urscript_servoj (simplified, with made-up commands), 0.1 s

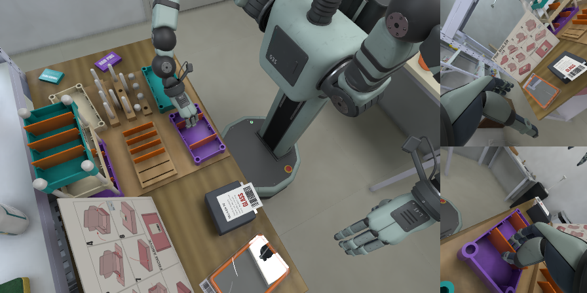R joints 122 30 39 110 11 -26 -96, 422 -63 847, -3 1 -100, -7 100 2, 14, tips 13 26 105, 18 53 105, 4 52 105, -10 53 102. L joints 160 -3 -86 109 -76 -30 -19, 341 447 1118, 0 0 -100, -100 0 0, 81, tips 13 10 103, 18 -89 104, 3 -89 105, -11 -90 102. Torso joints 651. Base. Camera 631 345 1576, -30 -33 -90, -84 54 8
right: servoj([2.1332, 0.5284, 0.6876, 1.9261, 0.1989, -0.4585, -1.6746])
right: rq_move(210)
right: set_thumb([0.013, 0.026, 0.105])
right: set_index([0.018, 0.053, 0.105])
right: set_middle([0.004, 0.052, 0.105])
right: set_ring([-0.010, 0.053, 0.102])
left: servoj([2.7954, -0.0505, -1.4997, 1.9016, -1.3288, -0.5305, -0.3243])
left: rq_move(0)
left: set_thumb([0.013, 0.010, 0.103])
left: set_index([0.018, -0.089, 0.104])
left: set_middle([0.003, -0.089, 0.105])
left: set_ring([-0.011, -0.090, 0.102])
set_torso([0.651])
set_base([0.000, 0.000, 0.0000])

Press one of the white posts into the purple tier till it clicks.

right: rq_move(207)
right: set_thumb([0.013, 0.025, 0.105])
right: set_middle([0.004, 0.053, 0.105])
set_base([0.000, 0.000, -0.0002])
